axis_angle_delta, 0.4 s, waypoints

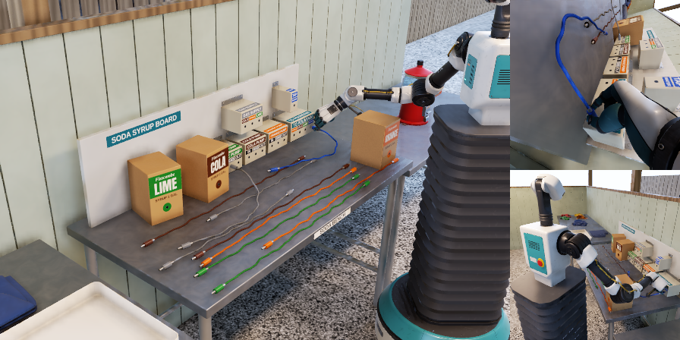R 540 -504 60, 48 -40 -78, 64 76 0, 3, tips 16 34 124, 17 60 126, 6 45 63, -11 43 55, -22 42 51. Base. Camera 871 1961 1053, -2 -90 -44, -100 1 1

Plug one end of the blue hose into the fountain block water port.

position: 0.6 -0.4 0.2; rotation: -0.12 0.02 0.99 2.8; gripper: 0.0; thumb: 0.2 2.3 -0.8; index: 0.3 -2.3 -1.0; middle: 0.0 0.0 0.0; ring: 0.0 0.0 0.0; little: 0.1 -0.1 0.0
base: 0.0 0.0 0.0
